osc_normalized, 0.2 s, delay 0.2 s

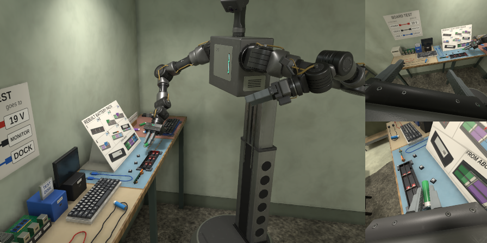R 508 -151 67, 53 58 -61, 74 -67 0, 17. L 283 564 470, 79 -47 -40, -60 -73 -32, 110. Base. Camera 773 1378 703, -28 -91 -31, -96 30 0

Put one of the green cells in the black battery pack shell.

[0.049, 0.210, -0.025, 0.001, -0.001, 0.123, 1.00, 0.000, 0.000, 0.000, 0.000, 0.000, 0.000, -1.00, 0.000, 0.000, 0.000]
